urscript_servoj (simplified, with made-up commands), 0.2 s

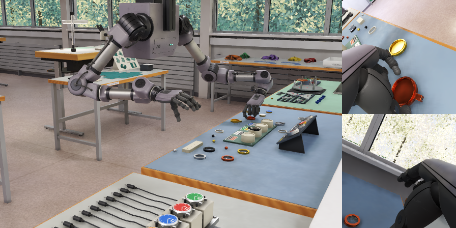R joints -42 22 135 -25 -22 55, 363 -300 190, 61 13 -78, 79 -16 59, 96, tips 15 -12 123, 26 105 124, 5 106 125, -16 106 122, -40 102 103. L joints 16 33 74 67 -108 -109, 402 431 11, 0 0 -100, 29 96 0, 35, tips 15 -12 113, 24 -81 114, 5 -44 74, -11 -40 66, -27 -37 59. Torso joints 547. Base. Camera 1038 -1641 563, -47 85 -24, 87 49 1
right: servoj([-0.7327, 0.3862, 2.3579, -0.4298, -0.3870, 0.9557])
right: rq_move(0)
right: set_thumb([0.015, -0.012, 0.123])
right: set_index([0.026, 0.105, 0.124])
right: set_middle([0.005, 0.106, 0.125])
right: set_ring([-0.016, 0.106, 0.122])
right: set_little([-0.040, 0.102, 0.103])
left: servoj([0.2860, 0.5841, 1.2896, 1.1672, -1.8767, -1.9047])
left: rq_move(161)
left: set_thumb([0.015, -0.012, 0.113])
left: set_index([0.024, -0.081, 0.114])
left: set_middle([0.005, -0.044, 0.074])
left: set_ring([-0.011, -0.040, 0.066])
left: set_little([-0.027, -0.037, 0.059])
set_torso([0.547])
set_base([0.000, 0.000, 0.0000])

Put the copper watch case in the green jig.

right: servoj([-0.7330, 0.3851, 2.3582, -0.4287, -0.3866, 0.9537])
left: servoj([0.2908, 0.5754, 1.2695, 1.1513, -1.8691, -1.9221])
left: rq_move(162)
left: set_ring([-0.012, -0.040, 0.065])
set_base([0.000, 0.000, 0.0002])
